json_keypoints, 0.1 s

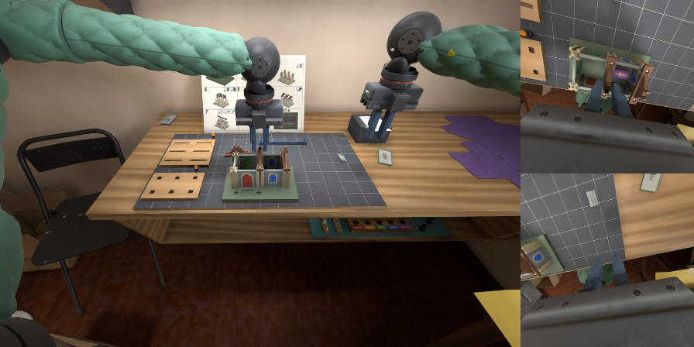R 691 -165 181, 0 0 -100, 22 -97 0, 19. L 624 129 142, 1 0 -100, 21 -98 0, 19. Camera 145 18 463, 74 17 -65, 22 -98 0
{"right": {"points": [691.3, -165.0, 301.1, 687.0, -145.8, 181.2, 695.6, -183.3, 181.1]}, "left": {"points": [623.7, 129.2, 261.9, 628.4, 110.2, 141.9, 620.4, 147.9, 141.8]}}

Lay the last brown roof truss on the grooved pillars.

{"right": {"points": [690.7, -165.0, 301.4, 686.5, -145.9, 181.5, 695.1, -183.4, 181.4]}, "left": {"points": [632.0, 136.7, 280.8, 634.9, 114.9, 160.8, 630.3, 158.2, 160.7]}}
